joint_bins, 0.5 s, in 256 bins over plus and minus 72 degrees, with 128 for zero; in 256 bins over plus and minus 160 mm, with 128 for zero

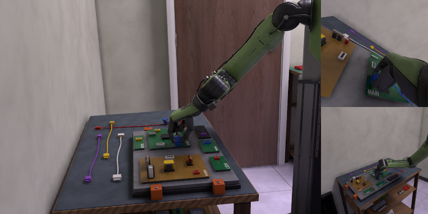R joints -2 43 110 -102 81, 403 -478 833, -2 -12 -99, 22 -97 11, 3, tips 9 37 122, 16 67 126, 7 43 66, -10 41 59. Torso joints 680. Base. Camera 1452 -54 1271, -87 -41 -27, -41 91 -5

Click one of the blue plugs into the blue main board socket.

135 129 132 115 120 71 128 116 130 126 142 130 128 128 134 128 128 134 128 128 128 128
